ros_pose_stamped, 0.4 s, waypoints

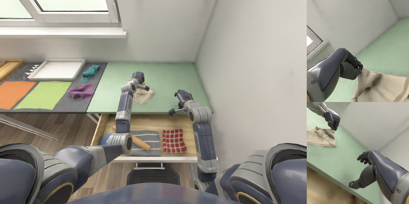R 474 -152 908, 34 3 -94, 94 10 34, 80, tips 15 0 124, 21 94 126, 3 95 125, -13 95 122, -27 94 107. L 719 86 866, 53 -12 -84, -82 19 -54, 0, tips 16 -39 123, 23 -49 125, 5 -40 122, -12 -54 120, -28 -49 109. Base. Head 0 54. Camera 106 0 1426, 58 0 -81, 0 -100 0
right_pose: {position: {x: 0.4738, y: -0.1523, z: 0.9076}, orientation: {x: 0.659, y: 0.732, z: 0.126, w: 0.116}}
right_gripper: {position: 0.0798}
right_thumb: {thumb_x: 0.0147, thumb_y: -0.0004, thumb_z: 0.1244}
right_index: {index_x: 0.0208, index_y: 0.0942, index_z: 0.1257}
right_middle: {middle_x: 0.0035, middle_y: 0.0946, middle_z: 0.1252}
right_ring: {ring_x: -0.0130, ring_y: 0.0951, ring_z: 0.1217}
right_little: {little_x: -0.0270, little_y: 0.0941, little_z: 0.1073}
left_pose: {position: {x: 0.7193, y: 0.0855, z: 0.8656}, orientation: {x: -0.598, y: 0.750, z: -0.220, w: 0.176}}
left_gripper: {position: 0.0000}
left_thumb: {thumb_x: 0.0163, thumb_y: -0.0393, thumb_z: 0.1230}
left_index: {index_x: 0.0233, index_y: -0.0493, index_z: 0.1254}
left_middle: {middle_x: 0.0052, middle_y: -0.0402, middle_z: 0.1219}
left_ring: {ring_x: -0.0124, ring_y: -0.0543, ring_z: 0.1203}
left_little: {little_x: -0.0279, little_y: -0.0488, little_z: 0.1093}
base: {forward: 0.0000, left: 0.0000, turn_left: 0.000}
head: {pan: 0.000, tilt: 0.948}

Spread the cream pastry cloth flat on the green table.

right_gripper: {position: 0.0799}
right_thumb: {thumb_x: 0.0148, thumb_y: -0.0001, thumb_z: 0.1244}
right_index: {index_x: 0.0209, index_y: 0.0941, index_z: 0.1256}
right_middle: {middle_x: 0.0035, middle_y: 0.0948, middle_z: 0.1252}
right_ring: {ring_x: -0.0130, ring_y: 0.0953, ring_z: 0.1216}
right_little: {little_x: -0.0272, little_y: 0.0962, little_z: 0.1071}
left_pose: {position: {x: 0.7387, y: 0.0853, z: 0.8416}, orientation: {x: -0.604, y: 0.751, z: -0.206, w: 0.166}}
left_thumb: {thumb_x: 0.0178, thumb_y: -0.0606, thumb_z: 0.1133}
left_index: {index_x: 0.0187, index_y: -0.0329, index_z: 0.1183}
left_middle: {middle_x: 0.0048, middle_y: -0.0404, middle_z: 0.1217}
left_ring: {ring_x: -0.0124, ring_y: -0.0548, ring_z: 0.1207}
left_little: {little_x: -0.0278, little_y: -0.0494, little_z: 0.1093}
base: {forward: -0.0001, left: 0.0000, turn_left: 0.000}
